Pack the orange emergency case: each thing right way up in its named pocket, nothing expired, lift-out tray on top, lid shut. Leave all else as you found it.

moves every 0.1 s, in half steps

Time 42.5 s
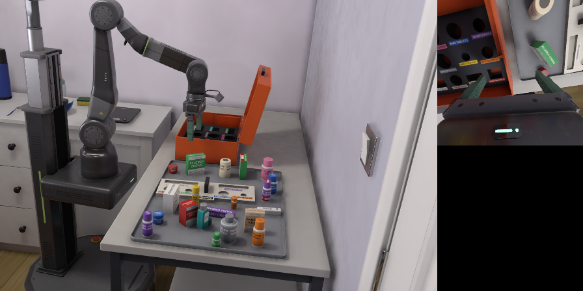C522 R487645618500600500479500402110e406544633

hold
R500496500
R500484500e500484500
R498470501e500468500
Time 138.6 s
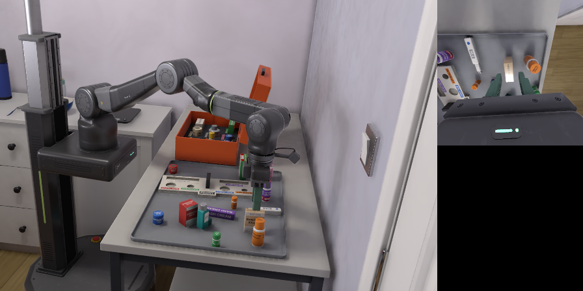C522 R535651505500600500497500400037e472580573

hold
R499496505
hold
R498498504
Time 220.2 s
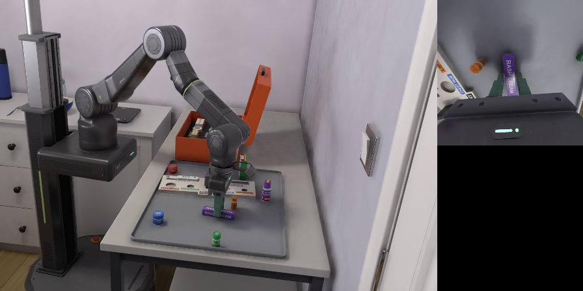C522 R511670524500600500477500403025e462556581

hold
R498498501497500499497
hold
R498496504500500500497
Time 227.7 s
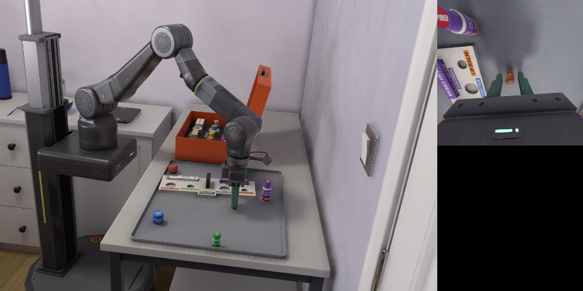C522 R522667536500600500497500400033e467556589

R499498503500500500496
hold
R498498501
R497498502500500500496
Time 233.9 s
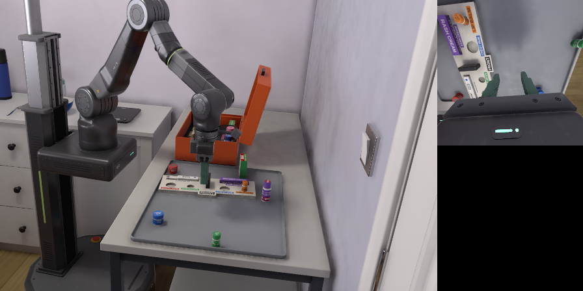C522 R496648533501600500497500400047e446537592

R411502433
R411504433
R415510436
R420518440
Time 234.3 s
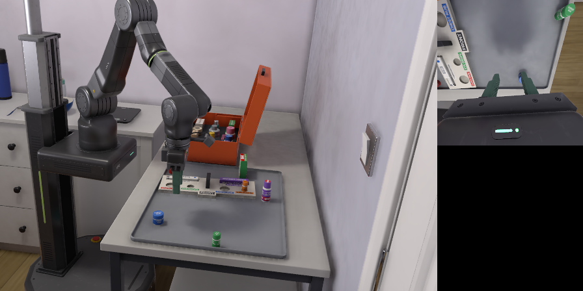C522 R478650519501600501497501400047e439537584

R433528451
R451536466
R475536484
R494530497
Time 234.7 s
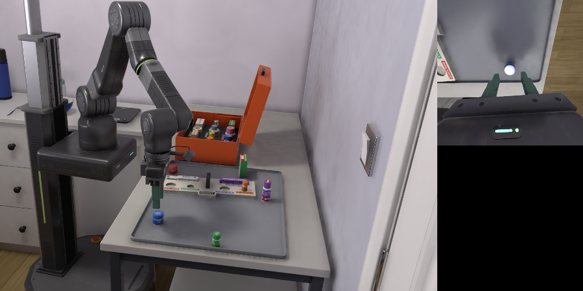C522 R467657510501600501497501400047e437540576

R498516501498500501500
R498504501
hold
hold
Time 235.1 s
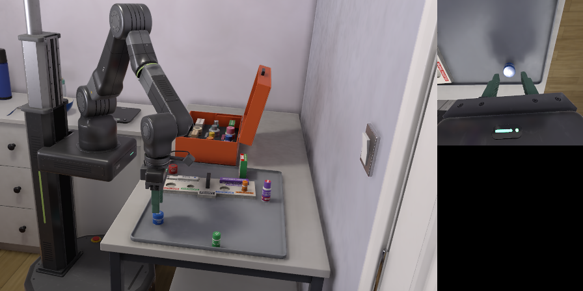C522 R467659510501600500497500400047e437541576

R499510503
R500524504
R500532504
R499534503
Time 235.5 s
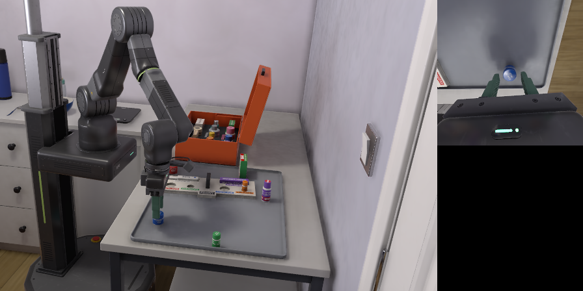C522 R467665511500600500497500400047e439543574

R498530501
R498522501
R498510504
hold
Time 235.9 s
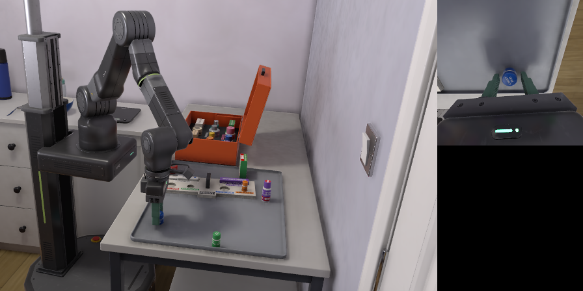C522 R467669511500600500497500400047e440546572

hold
R500498500500500500496
hold
hold
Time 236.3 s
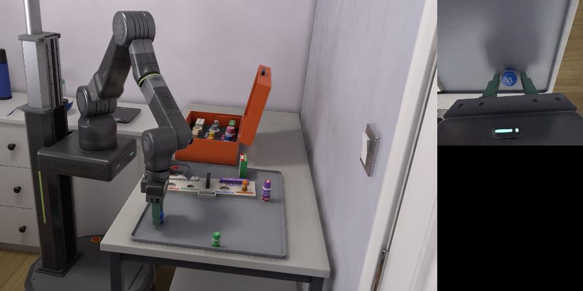C522 R467669510500600500497500400043e440546572

R498498504
R498498504500500500496
hold
R498498501500500500496
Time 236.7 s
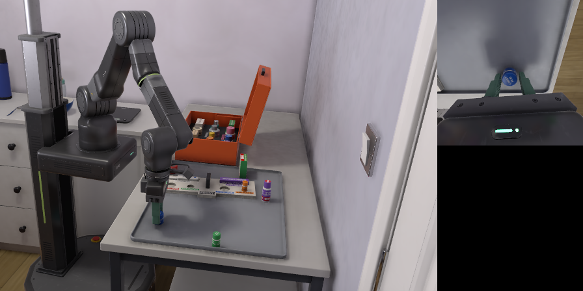C522 R467669511500600500497500400035e440546572

hold
R499498503500500500496
R499498503
R499498503500500500496
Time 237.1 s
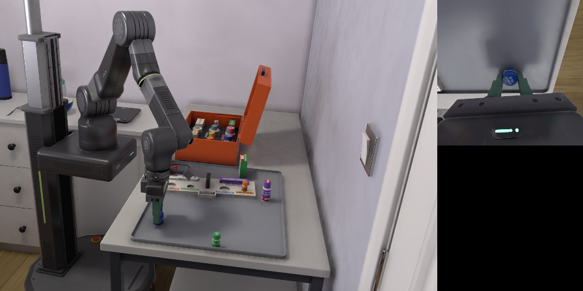C522 R467669511500600500497500400031e440546572

R498498501
hold
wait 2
R499478503
R503458505
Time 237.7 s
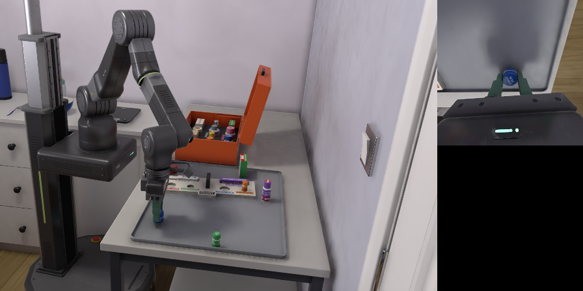C522 R467666511500600500497500400030e440545572

R519442526
R541440548
R559452568
R569472576
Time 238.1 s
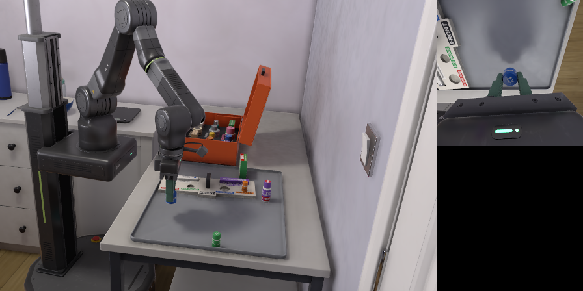C522 R477656521500600500497500400030e440539582

R572486581
R572490581
R573494580
R574498582
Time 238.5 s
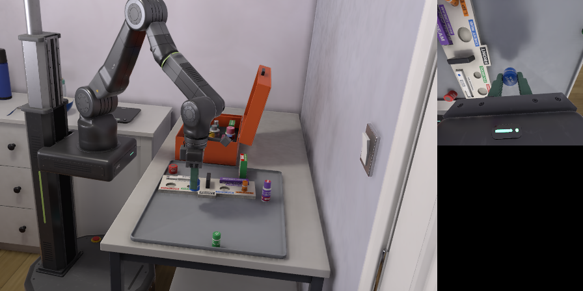C522 R493654538500600500497500400030e446537592

R573500583
R572500581
R570502578
R564506572
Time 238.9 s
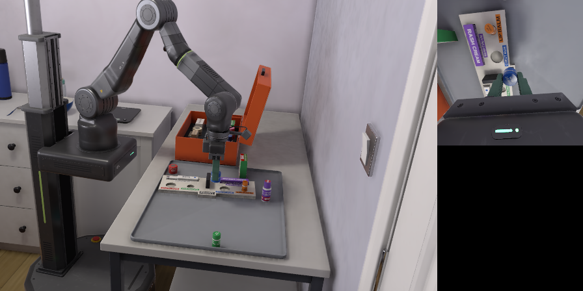C522 R509655555500600500497500400030e453538601

R548516556
R532524537
R515526519
R504524507
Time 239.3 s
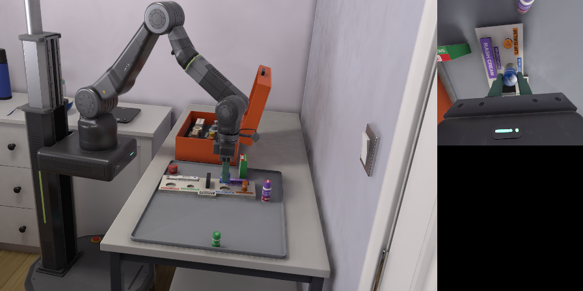C522 R515660562500600500497500400030e459541604

R498516501
hold
hold
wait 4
R497506499
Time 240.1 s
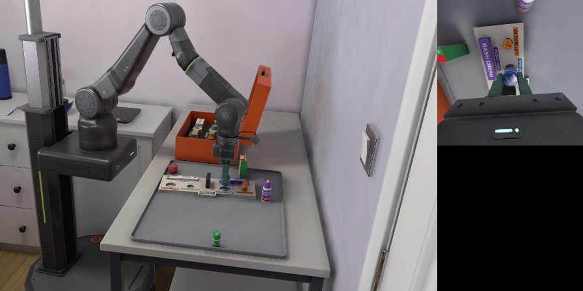C522 R515662562500600500497500400030e460542604

R499516498
R499520498
R500518500
R498516501
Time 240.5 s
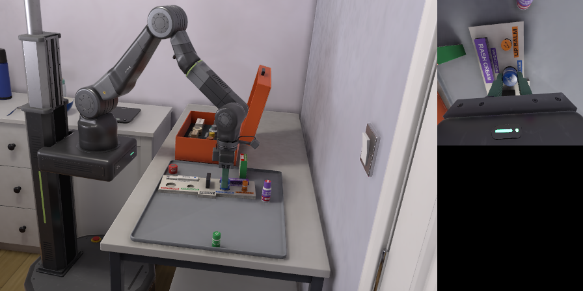C522 R515666562500600500497500400030e462544603

R498514501
R498508501
hold
hold
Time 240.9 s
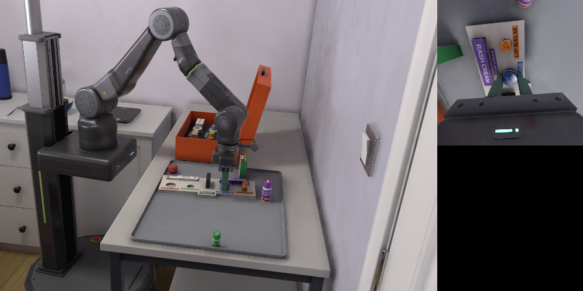C522 R515668561500600500497500400030e463545602

R498500501499500498510
R498500501499500498507
hold
hold
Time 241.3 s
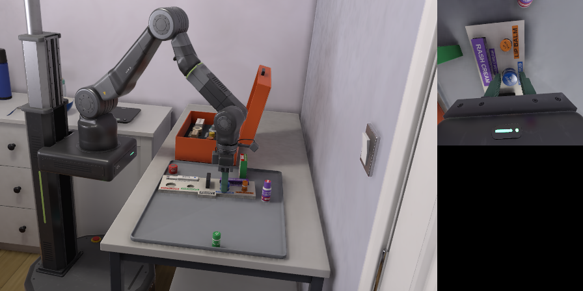C522 R515668561501600500497500400039e462545602

hold
hold
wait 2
R498480501
R499460498
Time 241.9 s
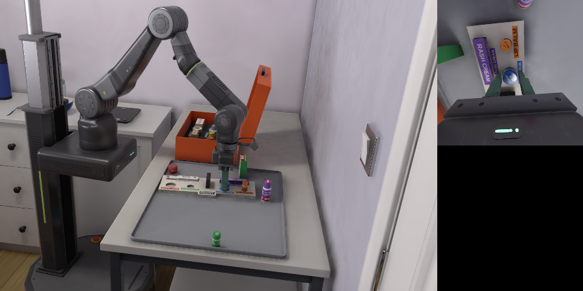C522 R515666561501600500497500400037e462544603

R497440483
R494432462
R493442435
R492460413
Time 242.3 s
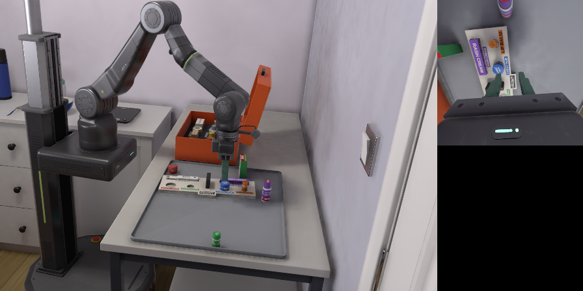C522 R514653551501600500497500400037e456540601

R490478402
R491486399
R491492399
R491496399498500501500
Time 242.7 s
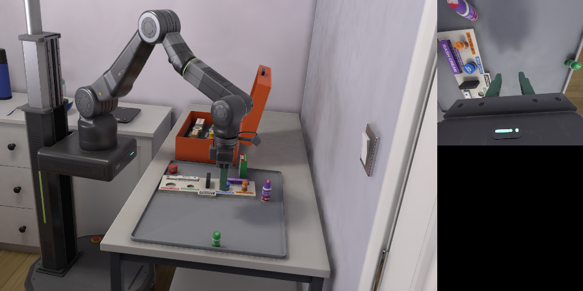C522 R512651529501600500497500400037e457546589

R491498399
R491498399
R489500400
R489500400
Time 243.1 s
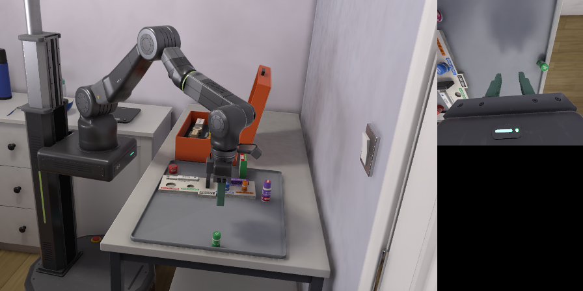C522 R511651506500600500497500400037e458556577

R490502402
R492504408
R493510423
R494516441
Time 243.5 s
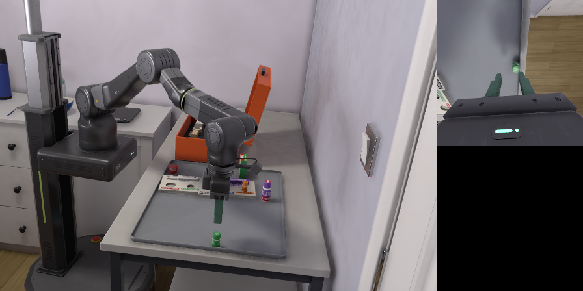C522 R509653488500600500497500400037e459571564

R496520468
R498522492
R499512503
R499502503
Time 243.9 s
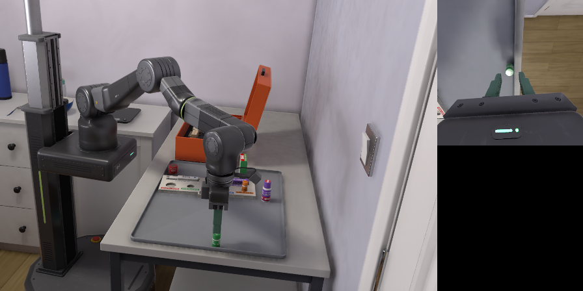C522 R509657485500600500497500400037e460577561

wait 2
R498512504
R499526505
R500534504
R499534503
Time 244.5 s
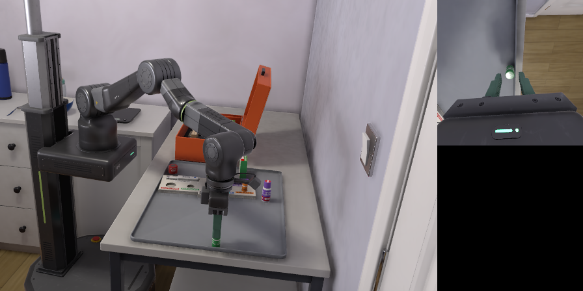C522 R509662485500600500497500400037e461578561

R499532503
R499524503
R498512504
hold
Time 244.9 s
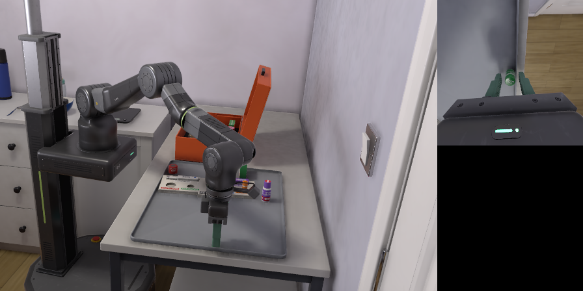C522 R509667485500600500497500400037e461580560

hold
R498496501500500500496
hold
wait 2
R499498503
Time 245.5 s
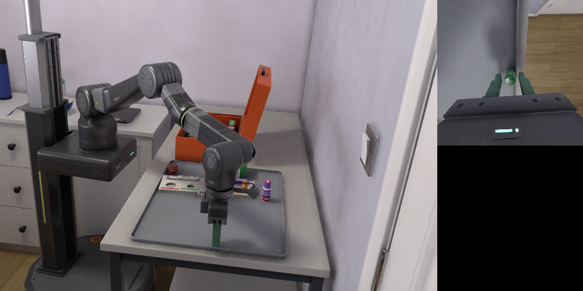C522 R509667485500600500497500400037e461580560

hold
hold
R498498501500500500496
hold
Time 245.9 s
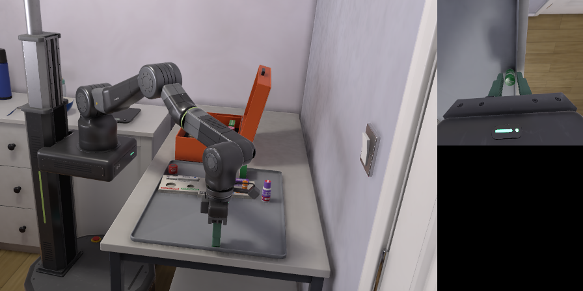C522 R509667485500600500497500400029e461581560

R499498503500500500496
hold
R499498503500500500496
hold
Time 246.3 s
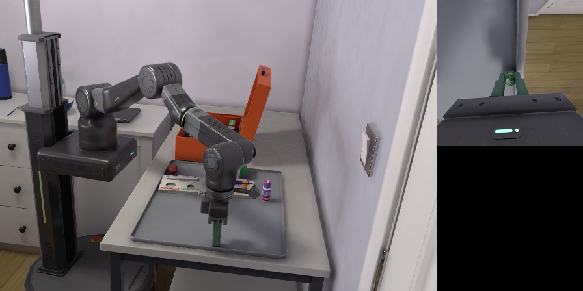C522 R509667485500600500497500400021e461581560

R497498502499500498496
hold
R498498501500500500500
hold
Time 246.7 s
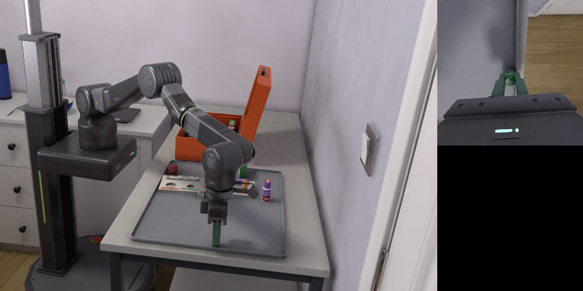C522 R509667485500600500497500400021e461580560

R499498503
hold
hold
hold
R499478503
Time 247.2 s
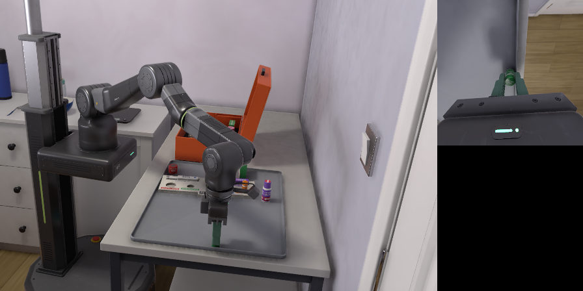C522 R509667485500600500497500400021e461581560

R497458506
R490440531
R482438561
R475450586
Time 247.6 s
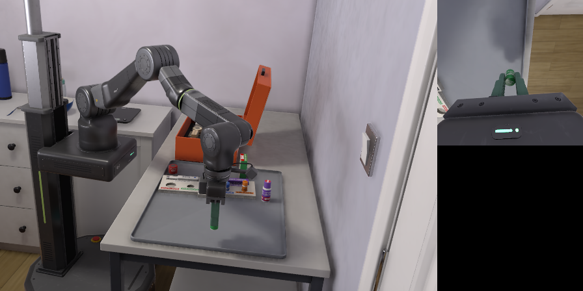C522 R507655494501600500497500400021e458569565

R471470599
R469484603
R470490605
R470496605
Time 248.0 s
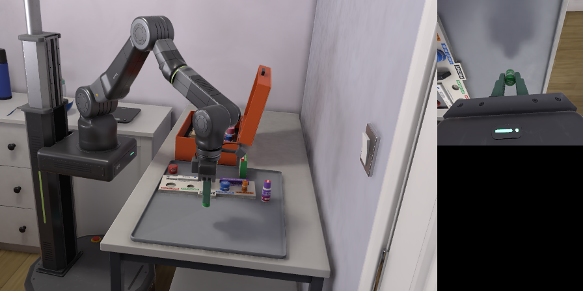C522 R500653516501600500497500400021e453550579

R470498605
R468498606
R468498606
R470498605
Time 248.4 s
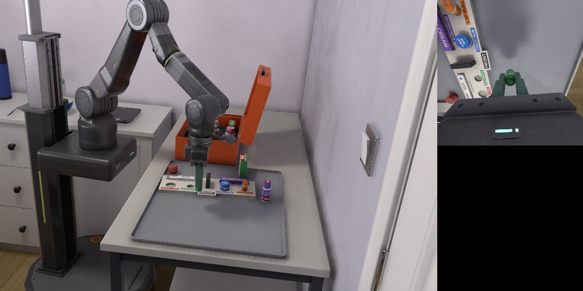C522 R494653538500600500497500400021e447538592

R470500605
R471504602
R473508594
R478514570
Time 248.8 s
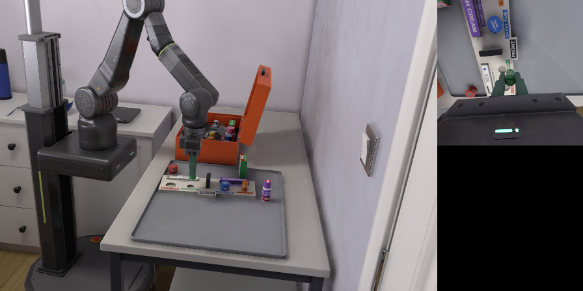C522 R488654558500600500497500400021e442530604

R485522546
R492528523
R498526508
R500516500
